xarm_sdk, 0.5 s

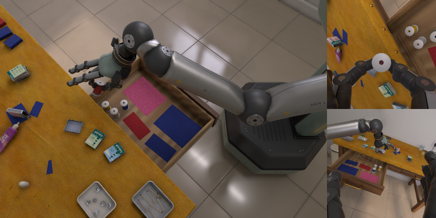R 469 -222 423, 60 78 -18, 77 -51 37, 126, tips 0 -75 145, 23 74 147, 0 74 147, -23 74 147. L 814 140 206, 60 11 -79, -80 -3 -61, 12, tips 0 16 145, 23 -88 140, 0 -14 147, -23 -88 140. Camera 600 525 841, 2 -43 -90, -100 -1 -2
right.set_servo_cartesian([468.7, -221.8, 423.2, 116.3, -65.5, 117.8])
right.set_gripper_position(850)
right.move_thumb(0.0, -75.3, 145.1)
right.move_index(23.0, 73.6, 146.7)
right.move_middle(0.0, 73.6, 146.7)
right.move_ring(-23.0, 73.6, 146.7)
left.set_servo_cartesian([814.3, 139.8, 205.8, -142.7, 4.0, -85.1])
left.set_gripper_position(80)
left.move_thumb(0.0, 15.9, 144.6)
left.move_index(23.0, -87.8, 140.3)
left.move_middle(0.0, -13.7, 146.8)
left.move_ring(-23.0, -87.8, 140.3)

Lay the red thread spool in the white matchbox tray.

right.set_servo_cartesian([468.8, -221.9, 423.2, 116.3, -65.4, 117.8])
left.set_servo_cartesian([846.5, 183.5, 202.6, -143.1, 25.9, -115.1])
left.set_gripper_position(0)
left.move_thumb(0.0, 11.2, 143.2)
left.move_index(23.0, -87.7, 140.4)
left.move_middle(0.0, -6.7, 144.4)
left.move_ring(-23.0, -87.7, 140.4)
